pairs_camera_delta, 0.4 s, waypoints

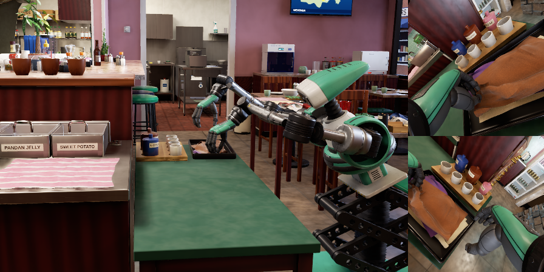R 13 -54 2146, 4 99 12, -93 9 -36, 62, tips 15 8 125, 21 85 125, 4 85 125, -12 86 121, -28 87 109. L 50 61 1919, -9 98 15, 98 6 19, 6, tips 16 -41 123, 21 -63 126, 4 -61 125, -12 -57 122, -28 -59 109. Base. Camera 432, 2 -98 -18

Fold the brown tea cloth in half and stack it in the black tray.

R: position x=+0 y=+0 z=+0 grip=+1 thumb thumb_x=+0 thumb_y=+0 thumb_z=+0 index index_x=+0 index_y=-1 index_z=+0 middle middle_x=+0 middle_y=+0 middle_z=+0 ring ring_x=+0 ring_y=+0 ring_z=+0 little little_x=+0 little_y=+0 little_z=+0 | L: position x=+1 y=-16 z=-1 rotation rx=+0.0 ry=+0.1 rz=-0.1 grip=+43 thumb thumb_x=-1 thumb_y=+26 thumb_z=+2 index index_x=+0 index_y=-16 index_z=+0 middle middle_x=+0 middle_y=-19 middle_z=+0 ring ring_x=+0 ring_y=-22 ring_z=+0 little little_x=-1 little_y=-20 little_z=+1 | base forward=+0 left=+0 turn_left=+0.0
